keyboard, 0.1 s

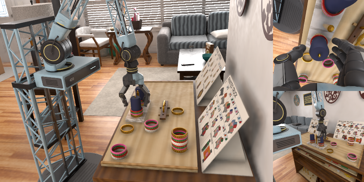R -51 609 1254, 1 100 0, 100 -1 8, 88, tips 0 -55 176, 30 51 178, 0 57 178, -30 52 178. Base. Camera 723, -3 40 92, 100 7 0

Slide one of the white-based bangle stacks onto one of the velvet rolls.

> a2 r17 s9 x4 middle 0 -1 0
